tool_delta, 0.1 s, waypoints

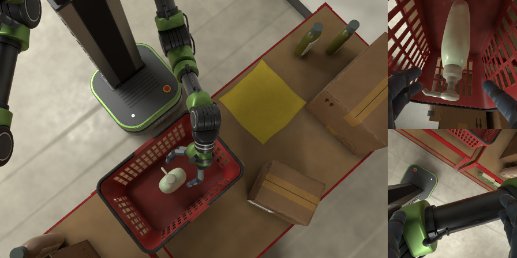R -456 746 353, 10 98 -15, -22 -12 -97, 126, tips 0 -75 146, 12 74 147, -12 74 147. L -44 1124 97, -54 75 -37, 61 5 -79, 85, tips 0 52 146, 12 -51 147, -12 -51 147. Camera 1358, 0 98 21, 100 0 0

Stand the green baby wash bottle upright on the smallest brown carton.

R500500500 L531504585504499502489t500493500i500506500m500506500
